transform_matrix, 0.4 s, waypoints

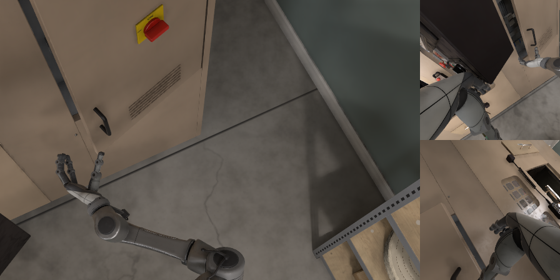R 651 -352 992, 89 -44 13, 45 81 -37, 104, tips 9 -10 133, 25 112 135, 6 113 135, -11 113 131. L 337 -30 1219, 0 0 -100, -100 0 0, 104, tips 9 10 133, 25 -112 135, 6 -113 135, -11 -113 131. Camera 72 -379 2569, 28 -20 -94, -45 -89 5
right matrix: -0.058 0.453 0.890 0.651 -0.392 0.809 -0.438 -0.352 -0.918 -0.374 0.131 0.992; gripper: 0.104; thumb: 0.009 -0.010 0.133; index: 0.025 0.112 0.135; middle: 0.006 0.113 0.135; ring: -0.011 0.113 0.131
left matrix: 0.000 -1.000 -0.001 0.337 -1.000 0.000 0.003 -0.030 -0.003 0.001 -1.000 1.219; gripper: 0.104; thumb: 0.009 0.010 0.133; index: 0.025 -0.112 0.135; middle: 0.006 -0.113 0.135; ring: -0.011 -0.113 0.131

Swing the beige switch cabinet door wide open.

right matrix: -0.101 0.741 0.664 0.658 -0.035 0.664 -0.747 -0.349 -0.994 -0.098 -0.041 0.965; middle: 0.007 0.113 0.135
left matrix: 0.000 -1.000 -0.001 0.337 -1.000 0.000 0.001 -0.031 -0.001 0.001 -1.000 1.218
